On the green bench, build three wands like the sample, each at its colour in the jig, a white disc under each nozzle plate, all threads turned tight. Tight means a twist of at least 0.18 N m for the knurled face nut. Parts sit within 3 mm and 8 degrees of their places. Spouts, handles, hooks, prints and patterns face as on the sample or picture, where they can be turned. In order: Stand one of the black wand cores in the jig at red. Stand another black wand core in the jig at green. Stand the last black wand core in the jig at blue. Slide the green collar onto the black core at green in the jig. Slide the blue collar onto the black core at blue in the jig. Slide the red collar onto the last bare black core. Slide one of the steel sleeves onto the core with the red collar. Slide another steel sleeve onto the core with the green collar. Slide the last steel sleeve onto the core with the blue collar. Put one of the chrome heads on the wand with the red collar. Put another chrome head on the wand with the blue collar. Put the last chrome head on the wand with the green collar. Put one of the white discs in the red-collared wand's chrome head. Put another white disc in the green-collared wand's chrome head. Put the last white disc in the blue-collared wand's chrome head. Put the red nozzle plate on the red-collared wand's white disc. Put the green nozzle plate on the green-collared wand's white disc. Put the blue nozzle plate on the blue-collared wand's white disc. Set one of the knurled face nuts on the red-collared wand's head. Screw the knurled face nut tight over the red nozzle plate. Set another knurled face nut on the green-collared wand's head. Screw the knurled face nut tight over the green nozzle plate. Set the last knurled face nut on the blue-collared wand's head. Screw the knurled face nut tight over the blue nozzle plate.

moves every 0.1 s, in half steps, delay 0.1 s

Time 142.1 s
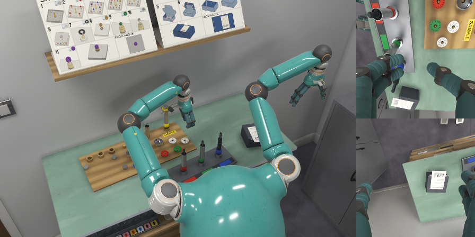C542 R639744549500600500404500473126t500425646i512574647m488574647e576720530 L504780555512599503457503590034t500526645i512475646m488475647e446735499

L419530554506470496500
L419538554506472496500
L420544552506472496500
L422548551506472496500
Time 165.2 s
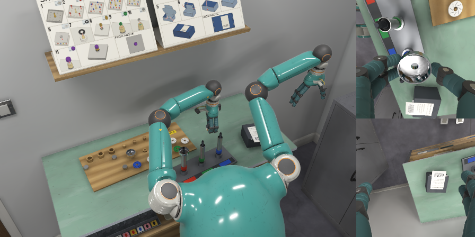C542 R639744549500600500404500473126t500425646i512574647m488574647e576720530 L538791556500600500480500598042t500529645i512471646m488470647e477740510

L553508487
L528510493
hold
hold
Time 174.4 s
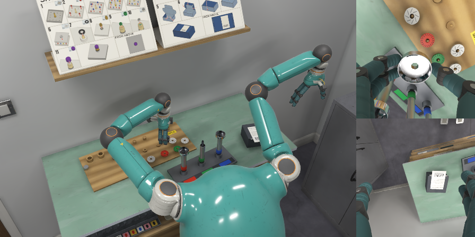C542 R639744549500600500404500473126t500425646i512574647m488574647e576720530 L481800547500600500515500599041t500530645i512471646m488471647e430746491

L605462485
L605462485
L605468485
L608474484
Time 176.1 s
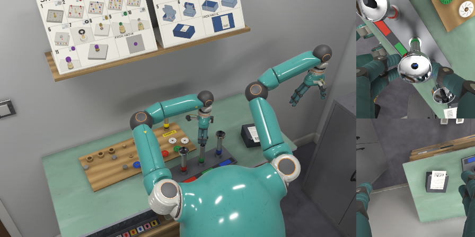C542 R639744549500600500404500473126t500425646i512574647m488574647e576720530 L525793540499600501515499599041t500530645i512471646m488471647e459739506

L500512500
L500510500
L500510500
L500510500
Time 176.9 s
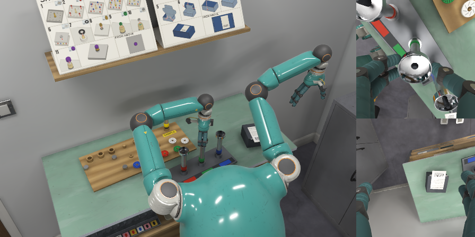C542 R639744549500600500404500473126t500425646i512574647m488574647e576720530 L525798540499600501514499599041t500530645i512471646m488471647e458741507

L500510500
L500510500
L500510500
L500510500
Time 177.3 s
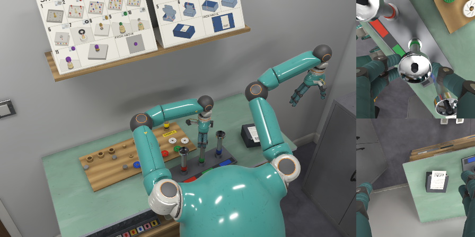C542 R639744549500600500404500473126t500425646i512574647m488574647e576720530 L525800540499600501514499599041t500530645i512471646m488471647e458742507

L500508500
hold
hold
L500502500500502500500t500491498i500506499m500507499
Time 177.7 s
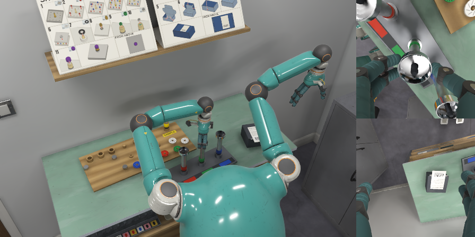C542 R639744549500600500404500473126t500425646i512574647m488574647e576720530 L525801540499600501514499599041t500530645i512471646m488471647e458743507

L500502500500504500500t500497500i500502500m500502500
L500500500t500501500i500499500m500499500
L498494499t500502500i500498500m500498500
L491474501500498500500t500503500i500497500m500497500
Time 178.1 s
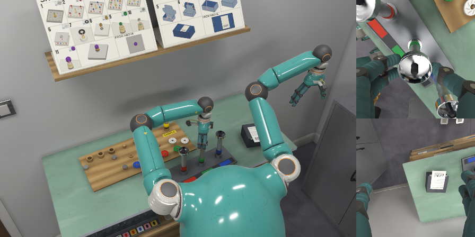C542 R639744549500600500404500473126t500425646i512574647m488574647e576720530 L525801540499600501516499599043t500531646i512471646m488470647e458743507

L480456503500496500500t500504500i500496500m500496500
L449450505t500507500i500494500m500494500
L418458509
L402474512i500496500
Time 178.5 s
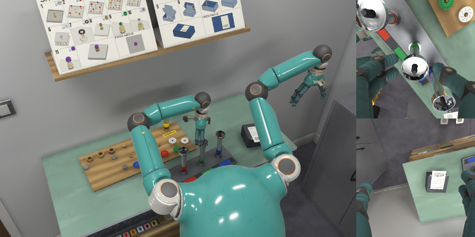C542 R639744549500600500404500473126t500425646i512574647m488574647e576720530 L519794541499600501515499599052t500535646i512466646m488466647e454739504

L400488513t500501500
L399502510498500499500e436502460
L399512510
L400524511
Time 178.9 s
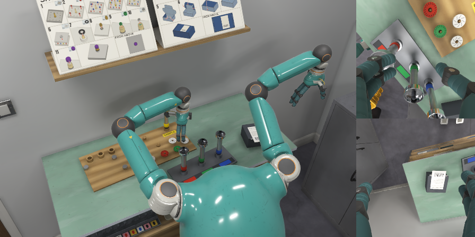C542 R639744549500600500404500473126t500425646i512574647m488574647e576720530 L500790543499600501515499599059t500539646i512463646m488463647e440739496

L403536510
L409548510500500500500
L416558508
L425570507
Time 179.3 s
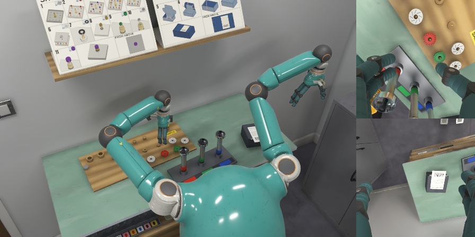C542 R639744549500600500404500473126t500425646i512574647m488574647e576720530 L476798546500600500515500599059t500539646i512463646m488463647e428744489

L438578507
L453590506
L467594503
L482584502
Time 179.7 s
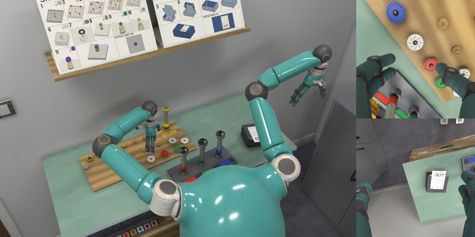C542 R639744549500600500404500473126t500425646i512574647m488574647e576720530 L462815547500600500515500599059t500539646i512463646m488463647e422752484

L491566501
L498538499
hold
hold
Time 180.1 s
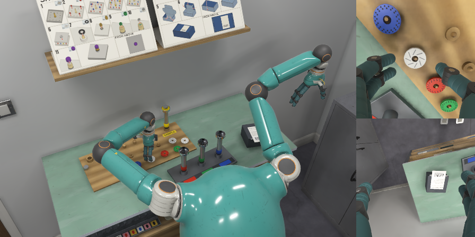C542 R639744549500600500404500473126t500425646i512574647m488574647e576720530 L460829547500600500514500599059t500539646i512463646m488463647e421759484

hold
L500516500t500498500i500501500m500501500e499500502
L499532502t500494499i500504500m500504499
L498538499t500499500i500501500m500501500
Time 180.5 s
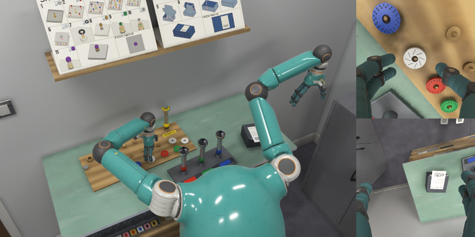C542 R639744549500600500404500473126t500425646i512574647m488574647e576720530 L460830547500600500515500599059t500539646i512463646m488463647e422759485

L499532502t500495499i500505499m500505499
L500524500t500499500i500502500m500502500
Lt500496500i500503500m500503500
Lt500500501i500500501m500500501
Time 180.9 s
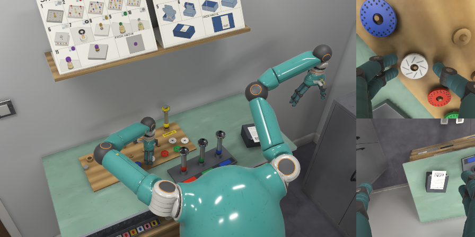C542 R639744549500600500404500473126t500425646i512574647m488574647e576720530 L460837548500600500514500599050t500534645i512467646m488467646e422762485

Lt500501500
Lt500496500i500504500m500504500
Lt500495500i500505500m500505500
Lt500495500i500505500m500506500
Lt500495500i500505500m500505500
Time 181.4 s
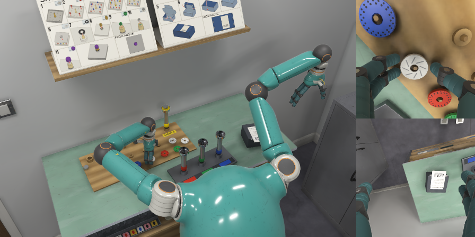C542 R639744549500600500404500473126t500425646i512574647m488574647e576720530 L460838548500600500514500599042t500529645i512470647m488470647e422763485

Lt500495500i500505500m500505500
Lt500495500i500505500m500506500
Lt500501500i500502500m500501500
Lt500496499i500502499m500503499
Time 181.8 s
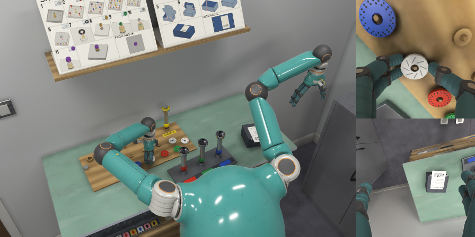C542 R639744549500600500404500473126t500425646i512574647m488574647e576720530 L460838548500600500514500599036t500527646i512474647m488474647e422762485

Lt500492497i500504498m500505498
Lt500489497i500506498m500507498
L500498500
L500484500m500508498
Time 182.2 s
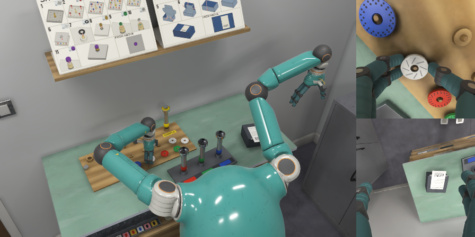C542 R639744549500600500404500473126t500425646i512574647m488574647e576720530 L460838548500600500514500599034t500526645i512475646m488474647e422763485

L503466499
L508446496
L515428493
L528418487
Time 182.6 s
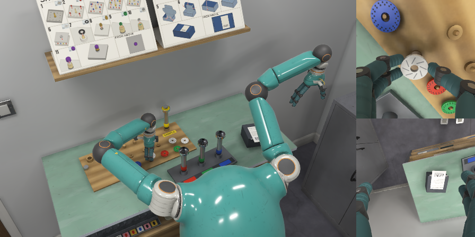C542 R639744549500600500404500473126t500425646i512574647m488574647e576720530 L461829547500600500515500599034t500525645i512475646m488474647e422759485

L542418479
L551418476
L557424472
L564430470e518458509
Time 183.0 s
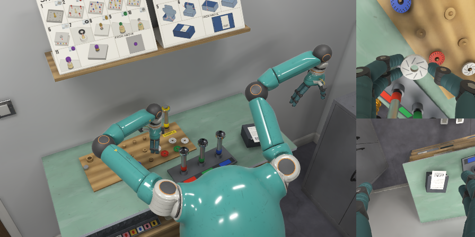C542 R639744549500600500404500473126t500425646i512574647m488574647e576720530 L469813543499600501515499599034t500525645i512475646m488474647e422751484

L567436469
L572440466
L575450463
L577454462
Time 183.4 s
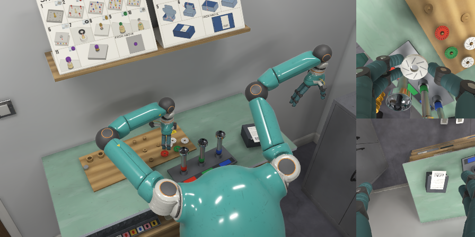C542 R639744549500600500404500473126t500425646i512574647m488574647e576720530 L483799536499600501515499599034t500525645i512475646m488474647e427743487

L579466463
L565492468
L544514478
L521516488
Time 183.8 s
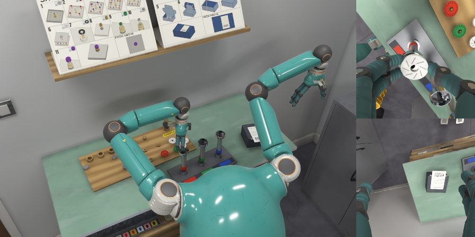C542 R639744549500600500404500473126t500425646i512574647m488574647e576720530 L500793527499600501515500599034t500525645i512475646m488474647e434738492

hold
hold
hold
L499502502
L499506502498500499500
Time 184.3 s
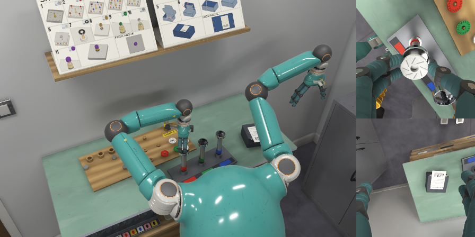C542 R639744549500600500404500473126t500425646i512574647m488574647e576720530 L502794526499600500515500599034t500525645i512475646m488474647e435739493

L499510502
L500512500
L500512500
L500512500
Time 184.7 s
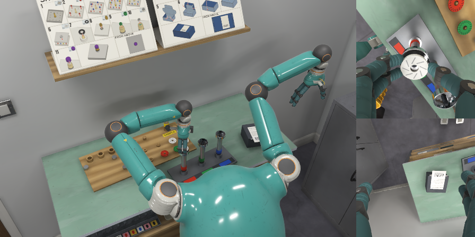C542 R639744549500600500404500473126t500425646i512574647m488574647e576720530 L502796527500600500515500599034t500525645i512475646m488474647e435740493

L500508500
hold
L500500500
hold
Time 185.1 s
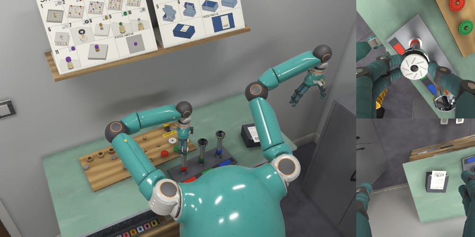C542 R639744549500600500404500473126t500425646i512574647m488574647e576720530 L502797527500600499515501599034t500525645i512475646m488474647e435741494

hold
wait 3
Lt500495499i500503500m500504499
Lt500499500i500501500m500501500
Lt500501500i500499500m500499500
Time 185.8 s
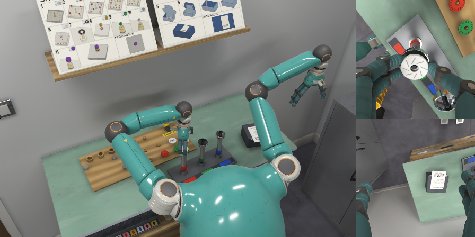C542 R639744549500600500404500473126t500425646i512574647m488574647e576720530 L502797527500600500515501599034t500525645i512475646m488474647e435741494

Lt500503500i500497500m500497500
Lt500504500i500496500m500496500
Lt500507500i500493500m500494500
hold
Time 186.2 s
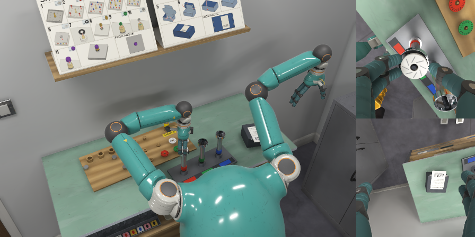C542 R639744549500600500404500473126t500425646i512574647m488574647e576720530 L502797527500600500515500599040t500529646i512472646m488471647e435741494

hold
hold
hold
L499488502
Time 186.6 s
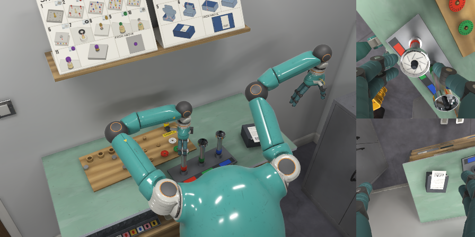C542 R639744549500600500404500473126t500425646i512574647m488574647e576720530 L502797527500600500515500599050t500534646i512467646m488467647e435741494

L498464506
L494454523500502500500
L487466555500508500500
L480490580500514500500
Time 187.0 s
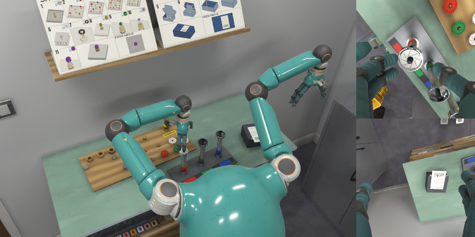C542 R639744549500600500404500473126t500425646i512574647m488574647e576720530 L501790530500600500516500599051t500534646i512467646m488467647e436738493

L476520589500516500500
L475542587500516500500
L477554583502516501500
L478558579502516501500
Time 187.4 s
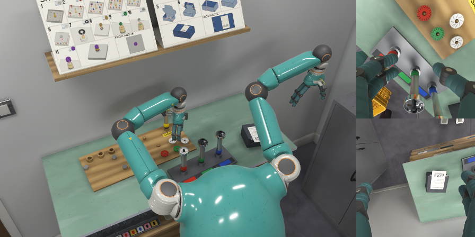C542 R639744549500600500404500473126t500425646i512574647m488574647e576720530 L496795549500600499527501596051t500534646i512467646m488467647e441743498

L479562577502516501500
L479566575503516499500
L481570572503516499500
L482572568502514501500
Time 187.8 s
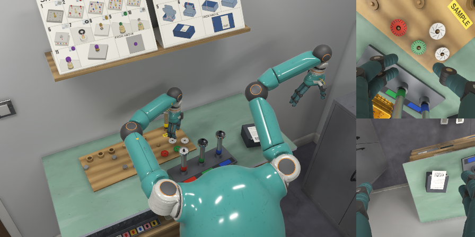C542 R639744549500600500404500473126t500425646i512574647m488574647e576720530 L491809566500600499539501592051t500534646i512467646m488467647e448751504

L483576564502512501500
L485574554502510501500
L490566539503508499500
L494548521
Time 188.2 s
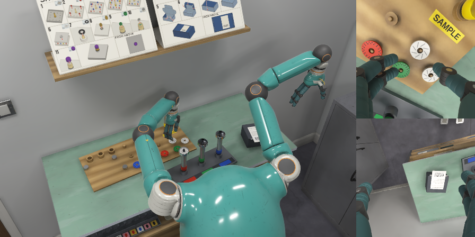C542 R639744549500600500404500473126t500425646i512574647m488574647e576720530 L488823577500600499546501589051t500534646i512467646m488467647e459761509

L497524509
hold
hold
hold
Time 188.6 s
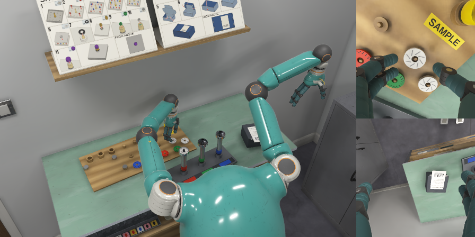C542 R639744549500600500404500473126t500425646i512574647m488574647e576720530 L487829581501600500548500588051t500534646i512467646m488467647e462765510

L501518498
L503534499
L503540499
L499534502502500501500
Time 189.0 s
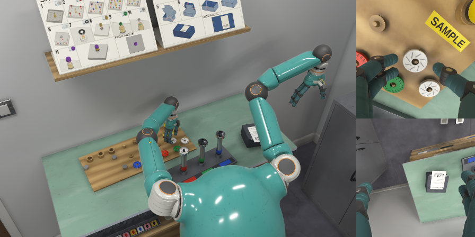C542 R639744549500600500404500473126t500425646i512574647m488574647e576720530 L488834580501600500547500588051t500534646i512467646m488467647e462767510

L500522500
L500508500
hold
L500500500
Lt500496500i500504500m500505500
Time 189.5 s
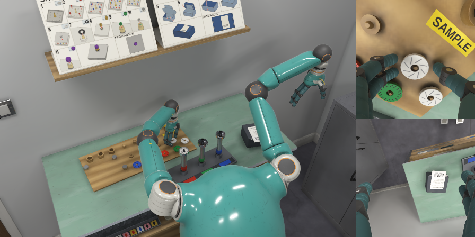C542 R639744549500600500404500473126t500425646i512574647m488574647e576720530 L487838580501600500547499588051t500534646i512467646m488467647e462770510

Lt500495500i500505500
Lt500495500m500505500
Lt500495500i500505500m500506500
Lt500495500i500505500m500506500
Lt500495500i500505500m500506500
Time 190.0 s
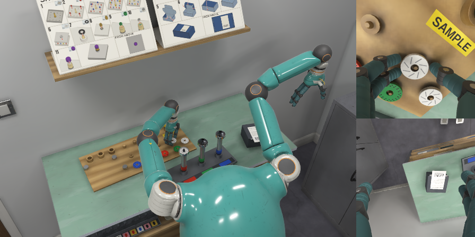C542 R639744549500600500404500473126t500425646i512574647m488574647e576720530 L487838580501600500547499588041t500530646i512471646m488471647e462769510

Lt500499500i500505500m500501500
Lt500498499i500501500m500502499
Lt500495498i500502499m500504498
Lt500491498i500504499m500507498
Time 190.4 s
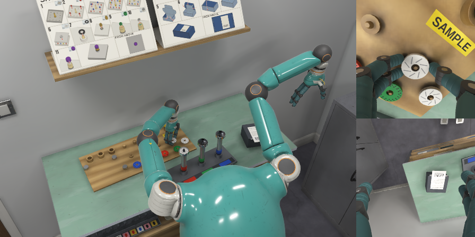C542 R639744549500600500404500473126t500425646i512574647m488574647e576720530 L487838580501600500547499588035t500527646i512475647m488475647e462769510

L500498500t500493498m500506499
L500484500
L503464499
L509438493i500505499
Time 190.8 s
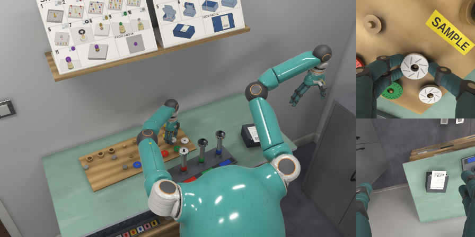C542 R639744549500600500404500473126t500425646i512574647m488574647e576720530 L487837580501600500547499588034t500526645i512475647m488475647e462769510

L516422480t500493498m500507498
L529416468
L539416457
L548418449
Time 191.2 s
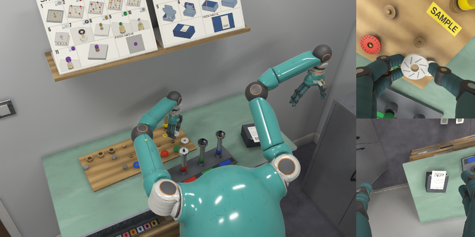C542 R639744549500600500404500473126t500425646i512574647m488574647e576720530 L492819575500600501548499588034t500526645i512475647m488475647e458760509

L552426444t500492498i500506498m500507498
L555434441t500491498m500508498
L558440438
L561444437e508458496
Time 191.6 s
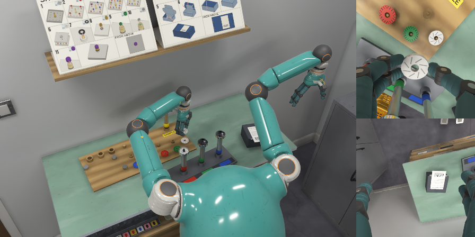C542 R639744549500600500404500473126t500425646i512574647m488574647e576720530 L502805564500600501548499588033t500526645i512476646m488475647e454750507

L564450434
L567460431
L566472430
L555494441
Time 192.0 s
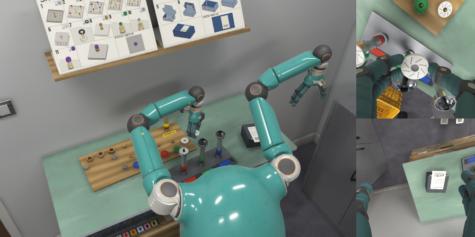C542 R639744549500600500404500473126t500425646i512574647m488574647e576720530 L518793548500600501548499588033t500526645i512476646m488475647e455742506

L538514459
L520514480
L506506494
hold
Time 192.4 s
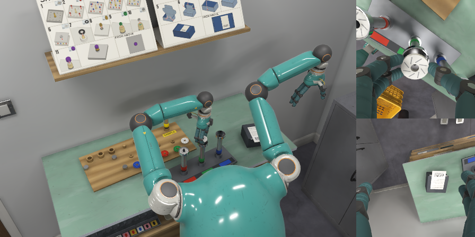C542 R639744549500600500404500473126t500425646i512574647m488574647e576720530 L525794540500600501548499588033t500526645i512476646m488475647e458741507

hold
L499500502
L499504502499500504500
L497508501500500506500
L499510502
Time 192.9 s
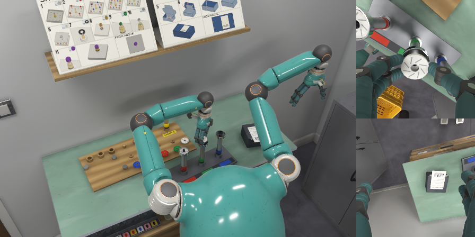C542 R639744549500600500404500473126t500425646i512574647m488574647e576720530 L525795540499600500548501588033t500526645i512476646m488475647e458742507

L500510500501500503500
L500510500
L500510500
hold
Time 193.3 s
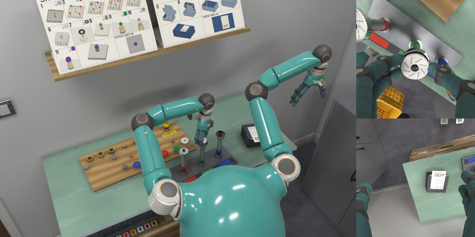C542 R639744549500600500404500473126t500425646i512574647m488574647e576720530 L525797540497600501548501588033t500526645i512476646m488475647e459742507

L500500500
hold
hold
hold
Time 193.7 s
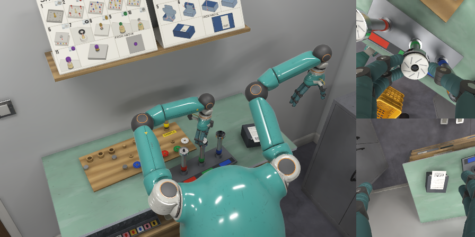C542 R639744549500600500404500473126t500425646i512574647m488574647e576720530 L525797540497600501548501588033t500526645i512476646m488476646e459742507

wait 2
Lt500493498i500504499m500505499
Lt500498500i500501500m500502500
Lt500501500i500499500m500499500
Lt500502500i500498500m500498500
